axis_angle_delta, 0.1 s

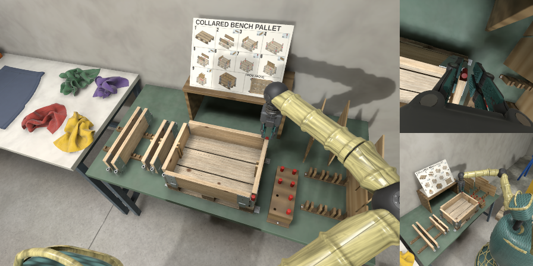R 728 -456 191, 1 1 -100, -33 -94 -1, 25. Base. Camera 87 -257 1062, 60 9 -79, 1 -99 -11

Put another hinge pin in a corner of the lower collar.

position: -0.1 0.0 1.2; rotation: -0.94 -0.33 -0.02 0.1
base: 0.0 0.0 0.0
